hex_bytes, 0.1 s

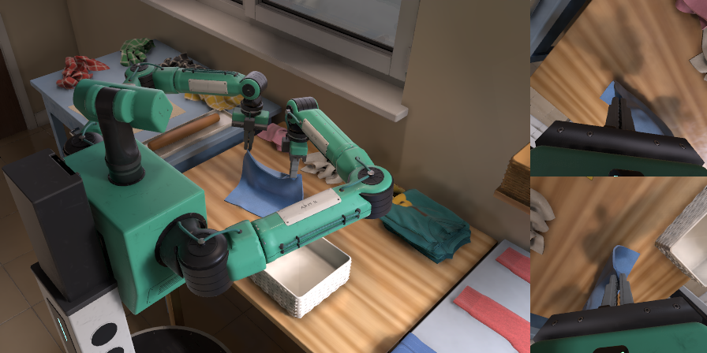R 84 958 1225, -9 99 -9, 3 -8 -100, 5. L -56 955 1364, -9 99 -9, 99 8 -9, 2. Base. Camera 1114, 0 62 78, 100 0 0

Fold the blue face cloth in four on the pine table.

87D7958497EE7EF800EF688086F84D8167E37FEFF6800800800
